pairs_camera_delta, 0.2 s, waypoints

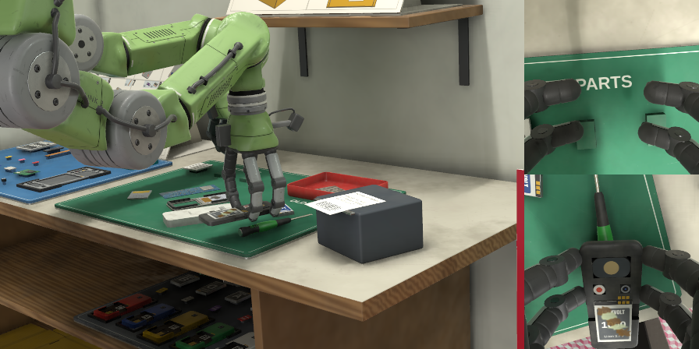R -11 49 1361, 7 97 24, 43 19 -88, 43, tips 18 -30 145, 18 30 146, -18 30 146, -18 -29 146. L -33 -41 1755, 30 87 40, 64 13 -76, 43, tips 18 30 130, 18 -30 131, -18 -30 131, -18 29 131. Base. Camera 1245, -7 -97 -24

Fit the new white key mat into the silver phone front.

R: position x=+0 y=+0 z=+0 grip=-15 thumb thumb_x=+0 thumb_y=+14 thumb_z=-4 index index_x=+0 index_y=-20 index_z=-5 middle middle_x=+0 middle_y=-20 middle_z=-5 ring ring_x=+0 ring_y=+19 ring_z=-5 | L: position x=-37 y=-6 z=+38 rotation rx=-0.9 ry=-3.7 rz=+0.6 grip=+1 thumb thumb_x=+0 thumb_y=+0 thumb_z=+1 index index_x=+0 index_y=+0 index_z=+0 middle middle_x=+0 middle_y=+0 middle_z=+0 ring ring_x=+0 ring_y=+0 ring_z=+0 | base forward=+0 left=+0 turn_left=+0.0
